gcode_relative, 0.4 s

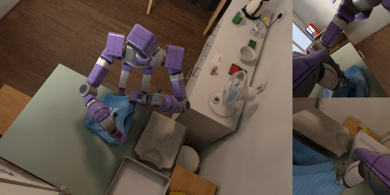R 579 -75 931, -7 -15 -99, 41 90 -16, 0, tips 14 39 125, 22 49 125, 5 50 127, -12 47 122. L 341 -20 1014, -5 -17 -98, 26 95 -18, 0, tips 16 -40 125, 21 -51 126, 5 -51 126, -13 -47 122. Base. Camera 948 -108 2426, -41 11 -91, -10 98 16

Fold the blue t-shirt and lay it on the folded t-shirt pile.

T1 G91 G1 X-5.7 Y-28.5 Z33.9 A5.2 B-2.4 C1.3 S0.0
T2 G91 G1 X-7.9 Y-17.7 Z7.8 A0.0 B0.0 C-0.7 S0.3
